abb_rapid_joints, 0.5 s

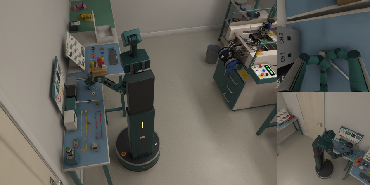R joints -40 14 80 31 -25 148, 483 392 867, 33 44 -84, -50 -67 -55, 13, tips 0 10 123, 15 9 136, -15 9 136. Torso joints 725. Base. Camera -1234 347 2606, 63 -19 -75, -30 -95 -1
MoveAbsJ [-39.9,14.0,80.4,30.8,-25.0,147.7], vmax, fine, tool0;
g_MoveTo 13.4;
Set_thumb [0.0,9.8,123.0];
Set_index [15.1,8.7,136.4];
Set_middle [-15.4,8.9,136.2];
Set_torso [724.7];
Set_base [0.0,0.0,0.0];

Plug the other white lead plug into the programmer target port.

MoveAbsJ [-39.9,14.0,80.2,31.1,-24.7,147.4], vmax, fine, tool0;
g_MoveTo 23.8;
Set_thumb [0.0,30.0,106.8];
Set_index [-13.4,-7.8,105.9];
Set_middle [13.1,-7.6,105.8];
